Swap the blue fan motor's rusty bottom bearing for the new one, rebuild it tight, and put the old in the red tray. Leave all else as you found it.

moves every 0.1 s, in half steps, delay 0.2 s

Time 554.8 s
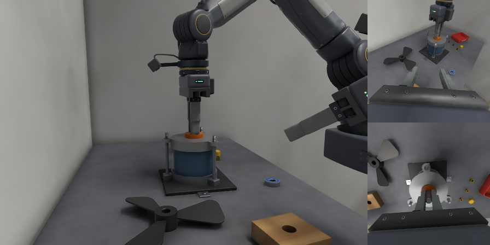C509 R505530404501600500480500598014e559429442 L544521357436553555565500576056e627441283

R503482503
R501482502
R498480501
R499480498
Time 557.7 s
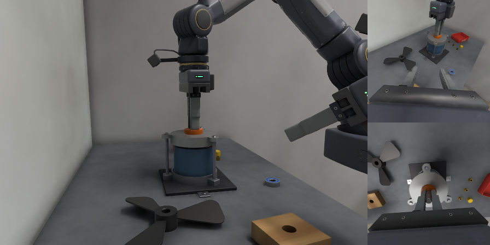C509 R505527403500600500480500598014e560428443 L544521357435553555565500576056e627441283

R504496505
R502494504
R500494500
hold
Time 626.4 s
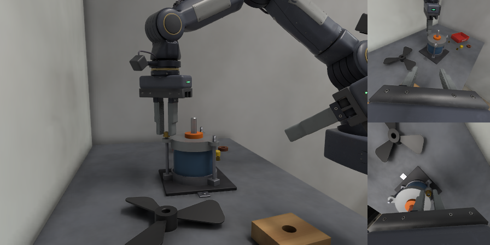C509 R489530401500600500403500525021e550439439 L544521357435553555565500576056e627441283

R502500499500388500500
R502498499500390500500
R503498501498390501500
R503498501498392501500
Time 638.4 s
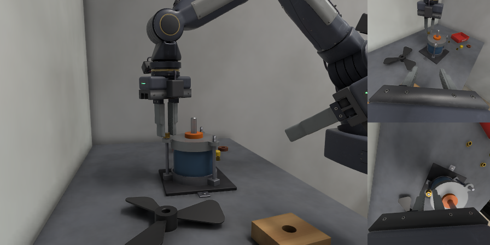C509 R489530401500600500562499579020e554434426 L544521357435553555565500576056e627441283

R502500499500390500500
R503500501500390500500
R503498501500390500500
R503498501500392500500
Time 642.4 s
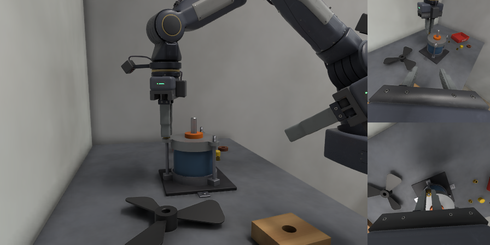C509 R489531401500600500532500595013e553435428 L544521357435553555565500576056e627441283

R503498501500612500500
R503498501500612500500
R503498501500610500500
R503498501500612500500
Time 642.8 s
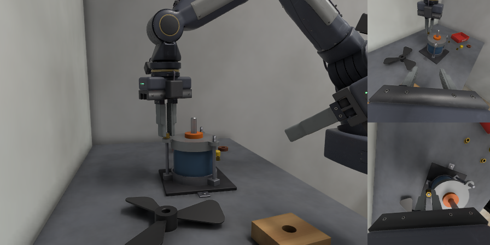C509 R489531400500600500591500541013e555434422 L544521357435553555565500576056e627441283

R503498501500608500500e503502477
R503498501500608500500
R503498501500604500500
R503498501500564500500
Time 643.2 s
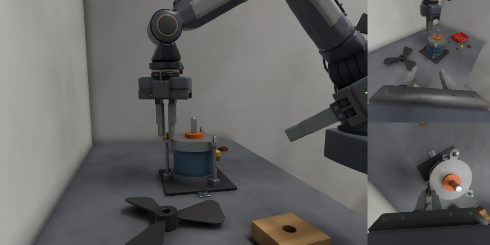C509 R489531400500600500591500459013e556434416 L544521357435553555565500576056e627441283

R503498501500524500500
hold
hold
R503498501500496500510
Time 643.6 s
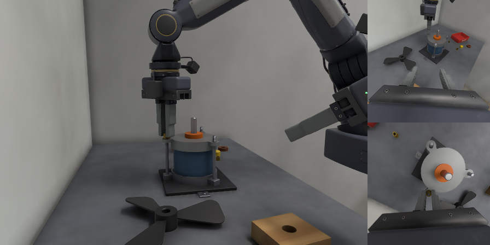C509 R489531400500600500576500435013e557434413 L544521357435553555565500576056e627441283

R503498501500490500508
R503498501500474500500
R501498502500454500500
R500498500500426500500
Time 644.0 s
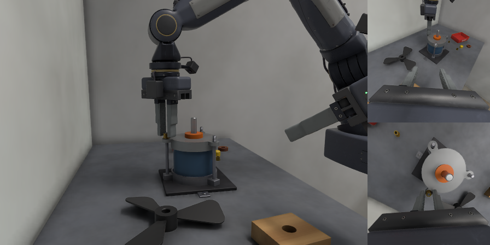C509 R489531401500600500582500442023e557434414 L544521357435553555565500576056e627441283

R501498502500402500500
R503498501500390500500
R503498501500392500500
R502500499500388500500
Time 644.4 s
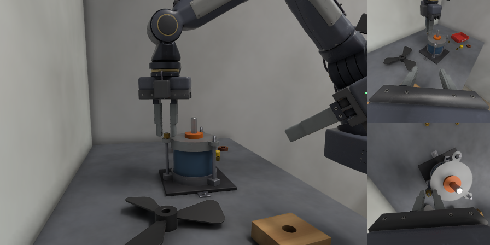C509 R489531401500600501600500506021e555434420 L544521357435553555565500576056e627441283

R502500499500390500500
R503498501500390500500
R501498502500388500500
R501498502500390500500
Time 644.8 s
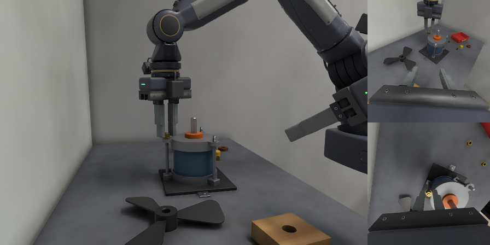C509 R489531401500600501562500578021e554434426 L544521357435553555565500576056e627441283

R502498499500390500500
R502498499500390500500
R503498501500390500500
R501498502500390500500
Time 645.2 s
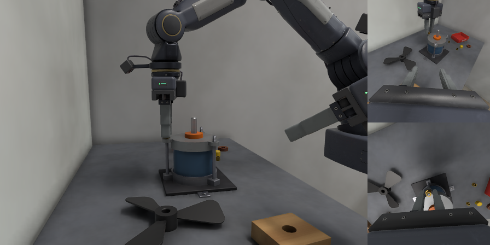C509 R489531400499600500484500599021e552435431 L544521357435553555565500576056e627441283

R503498501500390500500
R502500499500390500500
R502500499500390500500
R502498499500390500500
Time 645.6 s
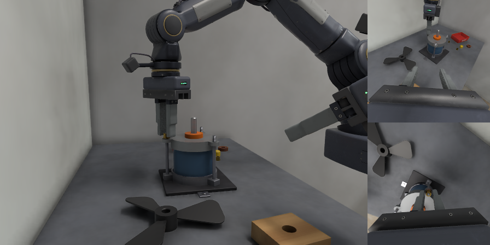C509 R489531401500600500416500554021e550437437 L544521357435553555565500576056e627441283

R503498501500388500500e490518526
R503498501500392500500
R501500502500390500500
R502498499500388500500
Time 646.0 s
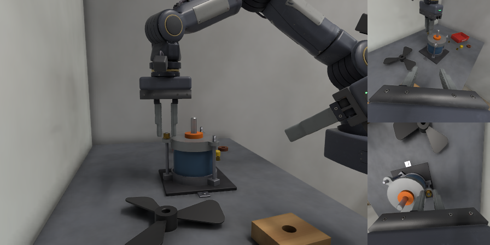C509 R489531401500600500403500475021e548441442 L544521357435553555565500576056e627441283

R502498499501388502500
R503498501501388502500
R503500501500396500500
R502500499499438498500
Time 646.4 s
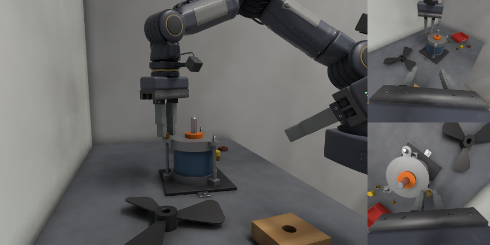C509 R489531401500600500455500411021e547443446 L544521357435553555565500576056e627441283

R503498501500478500500
hold
hold
R502498499500476500500
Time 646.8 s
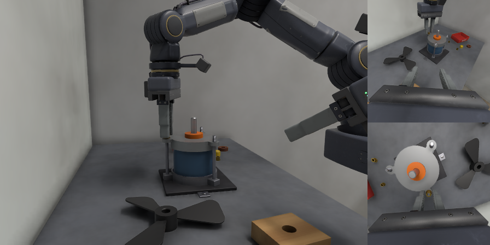C509 R489531401500600500482500402021e546445447 L544521357435553555565500576056e627441283

R502498499500454500500
R501500502500446500500
R503500501498448501500
R502498499498468501500
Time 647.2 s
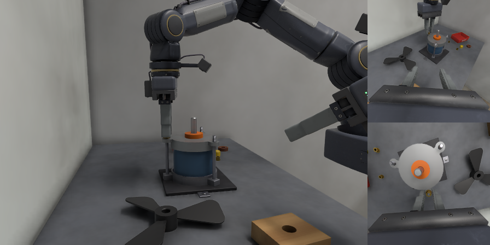C509 R489531401500600500509500400021e546446448 L544521357435553555565500576056e627441283

hold
hold
hold
R503498501500504500479
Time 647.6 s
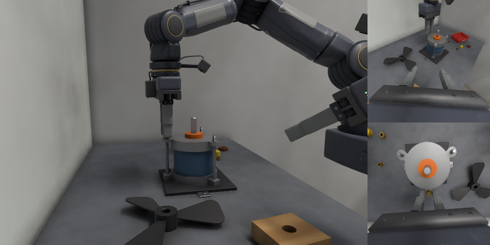C509 R489531400500600500523500403021e546446449 L544521357435553555565500576056e627441283

R503498501500510500500
R502498499500526500500
R502498499500546500500
R500498500500574500500e500496491
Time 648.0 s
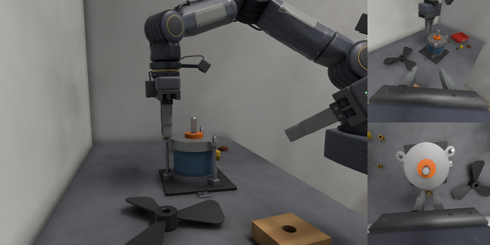C509 R489531401500600500513499401012e546446449 L544521357435553555565500576056e627441283

R500498500500598500500
R500498500500606500500
R501498502500608500500
R501498502500612500500
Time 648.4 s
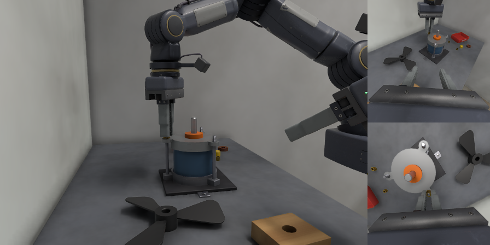C509 R489531400500600499449499414012e547443446 L544521357435553555565500576056e627441283

R501498502500612500500
R501498502500608500500
R501498502500610500500
R501498502500610500500
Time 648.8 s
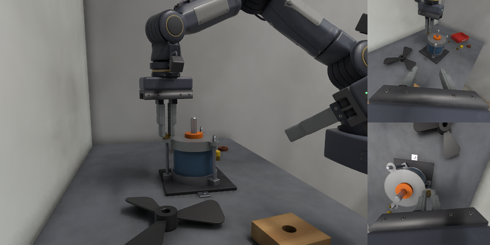C509 R489531400499600500402499481012e549440441 L544521357435553555565500576056e627441283

R501498502499608498500
R503498501499608498500
R503498501500612500500
R503498501500612500500e502496479
